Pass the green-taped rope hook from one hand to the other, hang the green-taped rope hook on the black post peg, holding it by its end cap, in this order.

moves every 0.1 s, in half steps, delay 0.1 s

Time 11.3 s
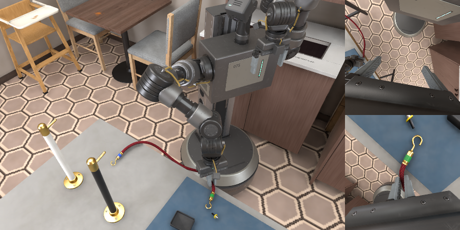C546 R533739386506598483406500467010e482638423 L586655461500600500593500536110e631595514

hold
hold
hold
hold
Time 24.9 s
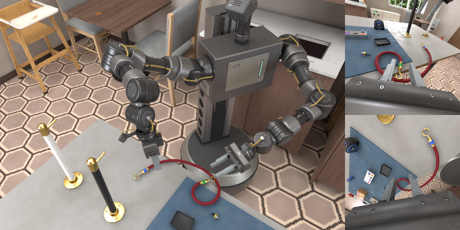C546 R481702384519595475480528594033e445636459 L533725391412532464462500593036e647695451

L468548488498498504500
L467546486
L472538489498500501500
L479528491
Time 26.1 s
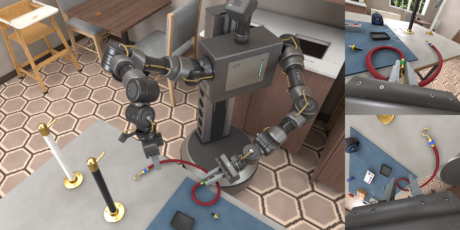C546 R481702384519595476480528594033e445636459 L525738388412529463461500592014e635705452

hold
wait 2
R508494503493480504500 L500466500503500500500
R516490507482458507500 L497434500508498503500
R522488513476444512500 L496430498523494509500
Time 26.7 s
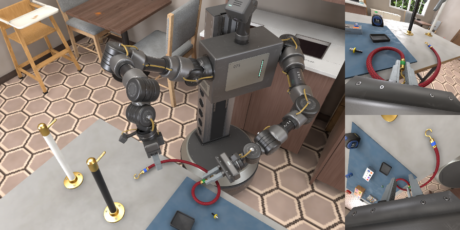C546 R482701384520594474470531590033e444637460 L525733387412529463461498592014e635704452

R525486513472438516500 L495440497539490514500
R526484512470434518500 L495448497545490519500
R526486512469434519500 L493452495545488519500
R527486513469434522500 L492454497546488516500
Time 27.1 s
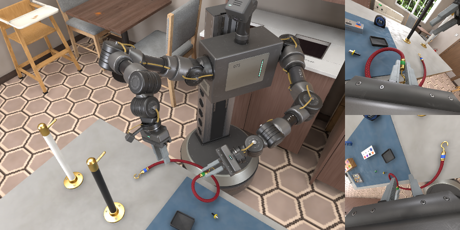C546 R487698387523591465430541558033e441638465 L523721387411530465457468584014e635698451

R526484515470434523500 L490456498546488516500
R526484512468436525500 L492460497546488516500
R528486511467438526500 L492462497546488516500
R525486510465440527500 L492462497547488515500
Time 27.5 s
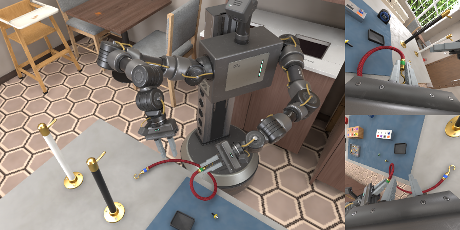C546 R492695389527586457408536514033e437641469 L522713386411530467455440567014e631695451

R525484510465438530500 L492462497547488515500
R526484512466440532500 L490466498547488515500e480468499
R526484512465442533500 L493468498547488515500e492456499
R525484510463444534500 L493468501547488515500e497448500
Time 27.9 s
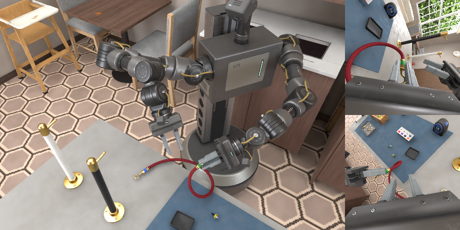C546 R498692392530579447409507459033e435643473 L519704385410531470460414533014e626690451

R523484509463444534500 L494470502546488513500e500446500
R523484509463446537500 L495470504546488513500e503452500
R526484509462446538500 L497470505547488515500e500454503
R526484509461448541500 L498472507549488514500e500466503
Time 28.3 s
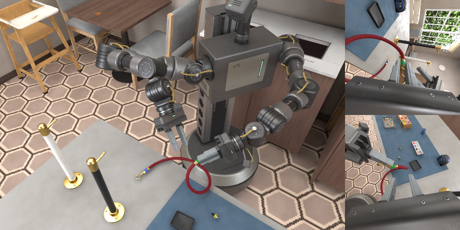C546 R503689393533573440432475431033e433645475 L518699386409532473467406502014e626679451

R525484508461452541500 L499472508549488514500e500474503
R522486507463456540500 L499472511547488512500e501486502
R519486507468458536500 L502474511544488512500e503492500
R517488504474466531500 L502478511538490510500e504500499
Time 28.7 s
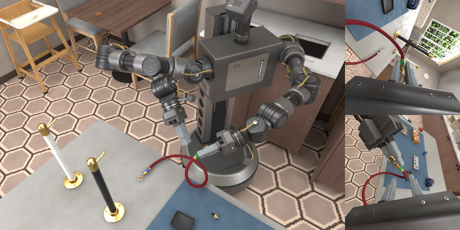C546 R508685395536564432477436427033e432647476 L518692388408532476479410462014e626673451

R514492504478476524500 L502484511529492506500e504502499
R508494503488488513500 L502490506515496503500e503498500
R503498503495496504500 Le500500500
R500500500
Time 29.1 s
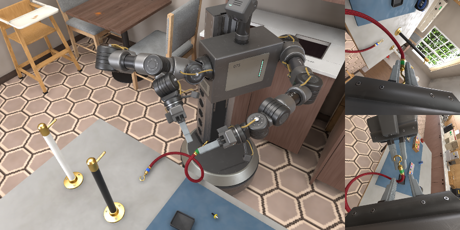C546 R511684396537560429498425434033e432648475 L518689389408532477485417446014e627673451

hold
R503502497 L501500502501500502500
R510512487499502498500
R513522473496504498500
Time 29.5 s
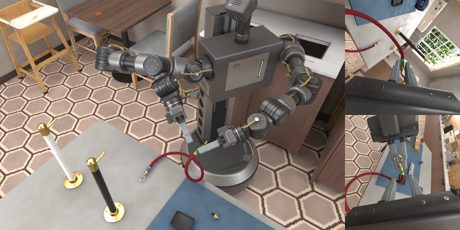C546 R511684395537560429498424435033e432648475 L518689389408532477485418445014e627673451

R517530464 L500500500
R517528464
R515524471
R513518478
